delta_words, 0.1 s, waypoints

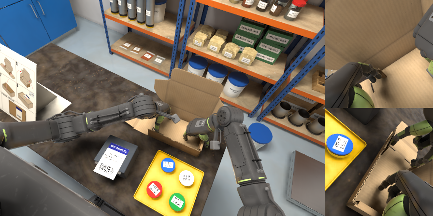R 190 675 325, 20 98 -9, -89 21 41, 49, tips 15 2 125, 15 89 126, 6 44 67, -10 42 60, -21 40 54. L 48 654 400, 7 99 -10, -42 -6 -90, 78, tips 15 0 124, 24 -93 125, 7 -93 125, -10 -40 66, -21 -39 59. Base. Camera 702, 6 81 59, 100 -7 0

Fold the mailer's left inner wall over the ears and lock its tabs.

R down 8 near 1 tipnear 1 tipright 1 close 2t500501500i500501500m500500497r499500498l500501498 L right 8 down 5 away 17 tipaway 8 ccw 1 tipright 4 open 2t501503500i500500500m500500500r500500500l500500499 B500500500
